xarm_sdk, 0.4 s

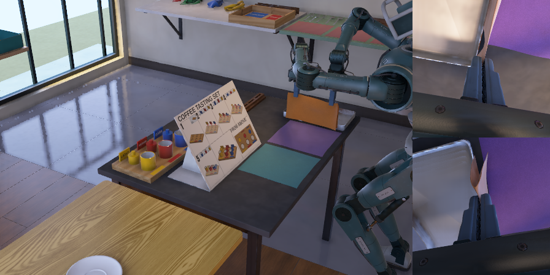R 320 48 131, 0 2 -100, -1 100 2, 2. L 490 44 131, -1 4 -100, -1 100 4, 2. Base. Camera -269 2017 1007, 47 -74 -47, -84 -54 0
right.set_servo_cartesian([319.7, 47.7, 130.5, 178.9, 0.1, -179.6])
right.set_gripper_position(16)
left.set_servo_cartesian([490.3, 43.9, 131.1, 177.7, -0.3, -179.5])
left.set_gripper_position(16)
base.move(0.0, 0.0, 0.0)

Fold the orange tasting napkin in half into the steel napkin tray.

right.set_servo_cartesian([320.2, 16.0, 124.9, 176.7, -0.1, -179.7])
right.set_gripper_position(38)
left.set_servo_cartesian([490.0, 12.5, 125.4, 175.6, -0.1, -179.5])
left.set_gripper_position(35)
